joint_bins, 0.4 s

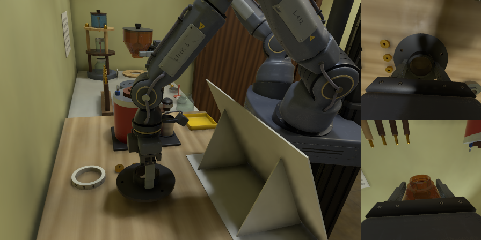R joints 18 45 -11 100 -67 -69 20, 620 -245 262, 82 57 0, -57 82 0, 79. L joints 4 47 -17 95 -13 35 15, 487 309 65, 0 0 -100, -33 94 0, 68. Torso joints 535. Base. Camera 406 836 470, 1 -91 -42, -100 -5 7

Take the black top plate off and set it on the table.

128 128 128 128 128 128 128 180 136 143 128 125 128 113 126 196 128 128 128 128
